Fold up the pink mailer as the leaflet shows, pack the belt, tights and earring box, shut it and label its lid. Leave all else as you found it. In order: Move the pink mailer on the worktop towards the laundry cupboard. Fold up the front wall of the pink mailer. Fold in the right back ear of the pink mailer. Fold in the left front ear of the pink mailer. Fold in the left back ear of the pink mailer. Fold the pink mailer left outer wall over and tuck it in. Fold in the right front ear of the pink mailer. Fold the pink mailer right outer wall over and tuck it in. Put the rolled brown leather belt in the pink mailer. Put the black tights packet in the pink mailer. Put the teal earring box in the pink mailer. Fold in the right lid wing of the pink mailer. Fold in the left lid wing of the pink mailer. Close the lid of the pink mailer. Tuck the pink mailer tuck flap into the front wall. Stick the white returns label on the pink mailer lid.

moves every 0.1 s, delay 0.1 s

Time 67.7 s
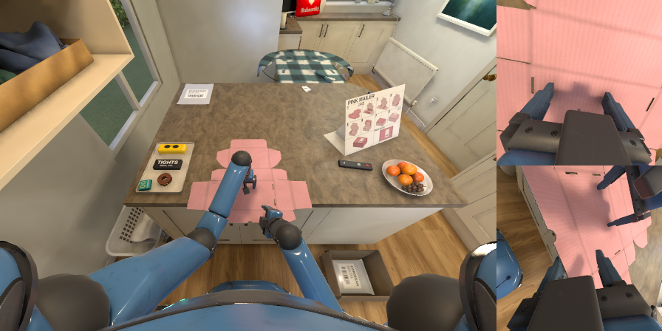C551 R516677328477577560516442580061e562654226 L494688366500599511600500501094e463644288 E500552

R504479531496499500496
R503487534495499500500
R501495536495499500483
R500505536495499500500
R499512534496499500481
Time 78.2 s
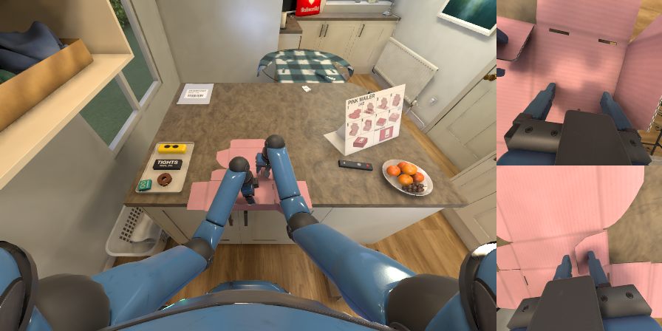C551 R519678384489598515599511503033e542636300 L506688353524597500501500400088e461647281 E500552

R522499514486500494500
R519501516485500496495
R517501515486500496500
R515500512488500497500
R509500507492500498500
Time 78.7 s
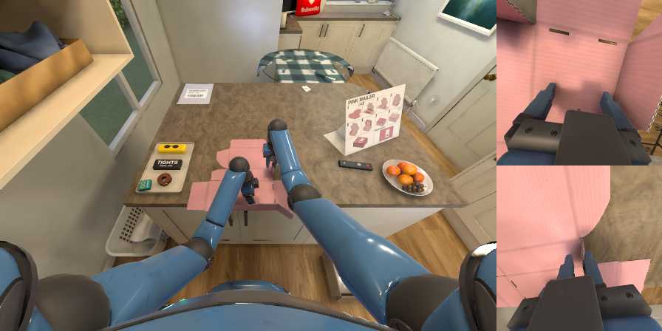C551 R530677390499600491600501502024e543616319 L506688352524597500501500400088e461647281 E500552

hold
hold
hold
hold
hold
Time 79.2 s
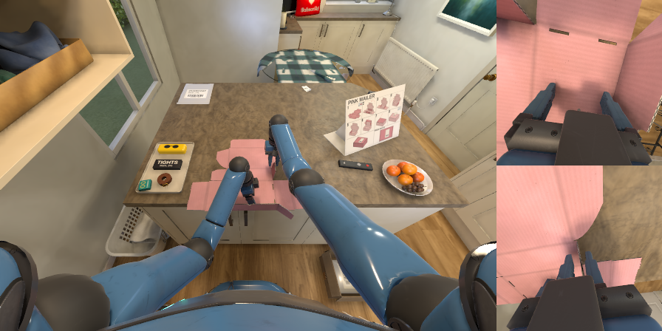C551 R531677391500599486600500502024e543613321 L506688353524597500501500400088e461647281 E500552

R500502502
R501503503
hold
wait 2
R499501503500500500494
hold
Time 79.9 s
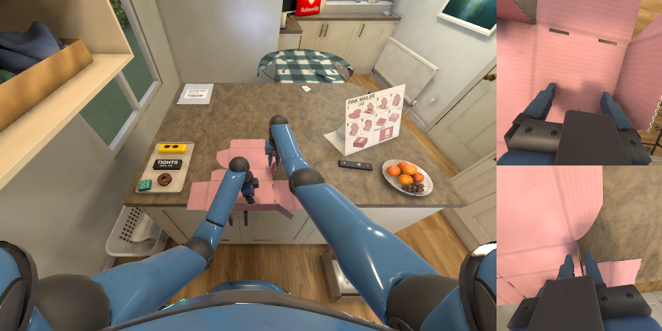C551 R532677391500599486600500502024e543612321 L506688352524597500501500400088e461647281 E500552

hold
hold
R500502502500500500494
hold
R500501502500500500496
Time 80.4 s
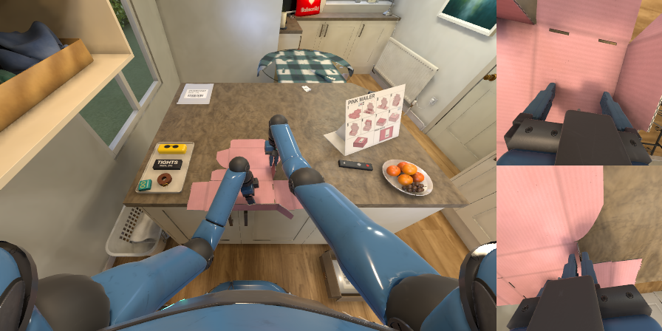C551 R531677392500599487600500502012e542612321 L506688353524597500501500400088e461647281 E500552

hold
R500502502499500500497
hold
hold
R502502502500500500500
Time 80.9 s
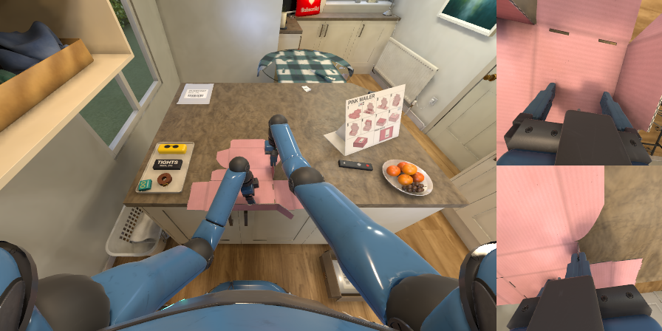C551 R531677392500599486600500502003e542611322 L506688353524597500501500400088e461647281 E500552

hold
hold
hold
R501497497503500499500
R501492490506500499500
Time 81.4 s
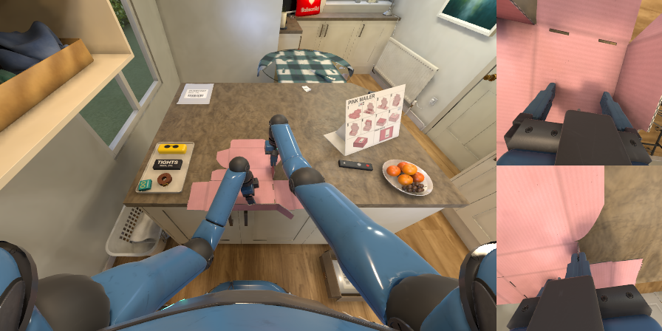C551 R531676391500599489600500502003e543615319 L506688352524597500501500400088e461647281 E500552

R502489484506500500500
R502490479505500500500
R502492475505500499500
R501496473506500499500
R501501472506500500500
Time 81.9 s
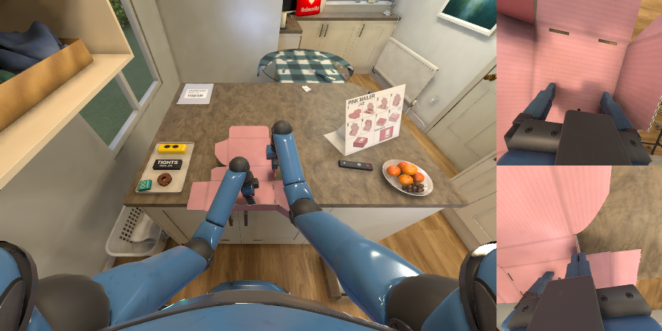C551 R531671381499600503600501501003e544631305 L506688352524597500500500400088e461647280 E500552

R501505472505499499500
R501510473504499499500
R501515474504500500500
R502518475505500499500
R502523476504500499500
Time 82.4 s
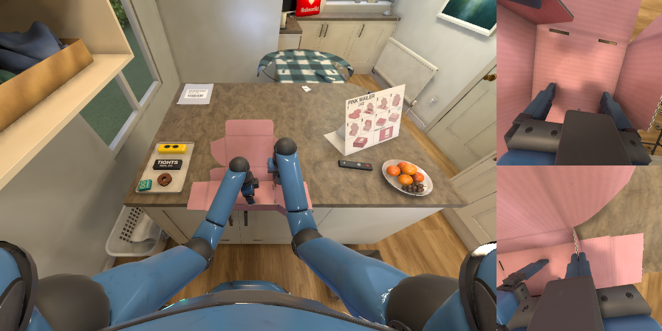C551 R532672368499598518600501502003e546645287 L506688352524597500500500400088e461647281 E500552

R501522482503500500500
R501517491
hold
hold
hold
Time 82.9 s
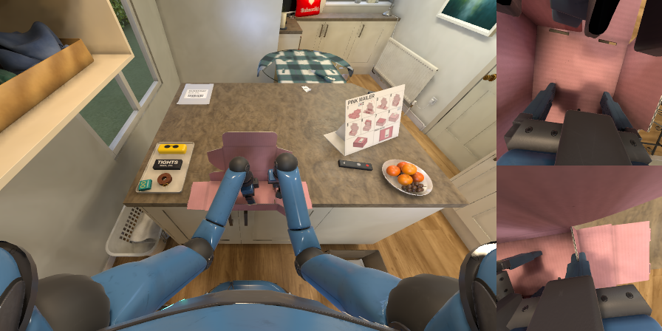C551 R532677361499597524600500502002e547650275 L506688353525597500500500400088e461647281 E500552

R501510501501501500500
R501513500504501500500
R502515500504500500500
R502515501504500500490 L500512499
L500506499
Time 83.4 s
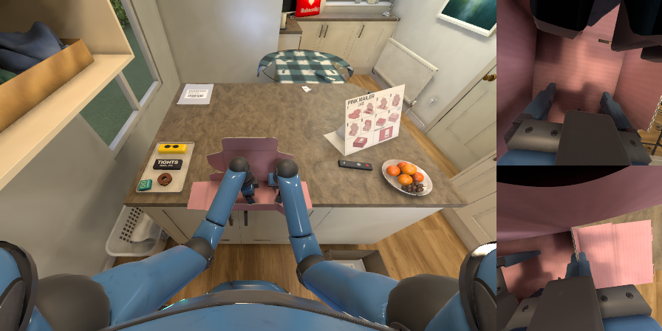C551 R532679360499595532600500502003e548653270 L506688353525597500500500400088e461647282 E500552

L500496499500499501477
R501512502499501500500 L500477500
L501457502501499499500
L500451501505499498500
L496455499509498498500
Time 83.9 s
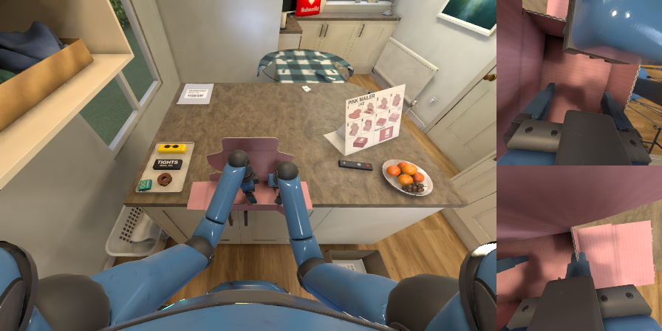C551 R532679360499594533600500502002e548653268 L506672352525597504502504400090e462647282 E500552

L485470488511498499500
L474487476512498502500
L468501469510499505500
L467509467507499507500
L466512467504499509500
